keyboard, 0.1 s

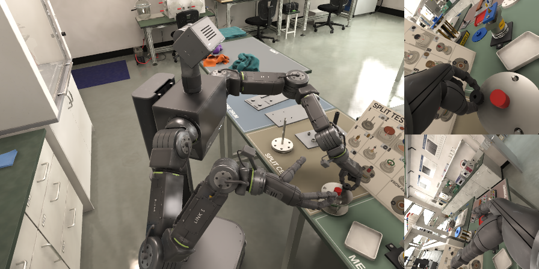R 216 443 404, 91 -5 40, 40 27 -88, 81, tips 13 -10 103, 18 89 104, 3 90 105, -11 90 102, -24 88 86. L 462 757 644, 1 100 0, -88 1 47, 7, tips 3 -25 105, 23 -52 105, 5 -38 58, -8 -35 51, -18 -34 47. Base. Camera 852, -5 60 80, 100 8 0

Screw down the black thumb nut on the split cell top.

L> x7 thumb -9 14 3 index 6 -11 5
